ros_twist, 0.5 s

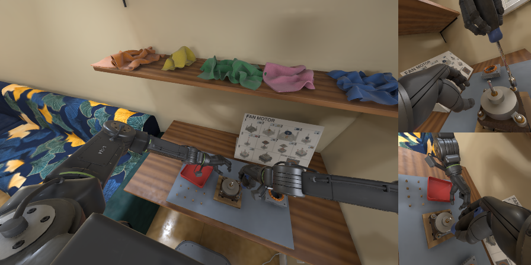R 402 -70 247, -7 -1 -100, 78 62 -6, 21, tips 12 21 104, 21 54 105, 5 56 105, -8 36 47, -18 35 43. L 479 12 151, -1 -51 -86, -53 73 -43, 26, tips 12 -20 104, 20 -59 106, 5 -58 105, -8 -34 55, -18 -33 50. Base. Camera 131 26 754, 66 23 -71, 33 -94 0

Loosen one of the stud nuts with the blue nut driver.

right_twist: {linear: {x: 0.001, y: -0.001, z: 0.001}, angular: {x: 0.01, y: -0.01, z: -0.41}}
right_gripper: {position: 0.007}
right_thumb: {thumb_x: 0.000, thumb_y: 0.000, thumb_z: 0.000}
right_index: {index_x: 0.000, index_y: 0.000, index_z: 0.000}
right_middle: {middle_x: 0.000, middle_y: 0.000, middle_z: 0.000}
right_ring: {ring_x: 0.000, ring_y: 0.000, ring_z: 0.000}
right_little: {little_x: 0.000, little_y: 0.000, little_z: 0.000}
left_twist: {linear: {x: 0.000, y: 0.001, z: 0.000}, angular: {x: 0.00, y: 0.00, z: 0.00}}
left_gripper: {position: 0.026}
left_thumb: {thumb_x: 0.000, thumb_y: 0.000, thumb_z: 0.000}
left_index: {index_x: 0.000, index_y: 0.000, index_z: 0.000}
left_middle: {middle_x: 0.000, middle_y: 0.000, middle_z: 0.000}
left_ring: {ring_x: 0.000, ring_y: 0.000, ring_z: 0.000}
left_little: {little_x: 0.000, little_y: 0.000, little_z: 0.000}
cmd_vel: {linear: {x: 0.000, y: 0.000}, angular: {z: 0.000}}
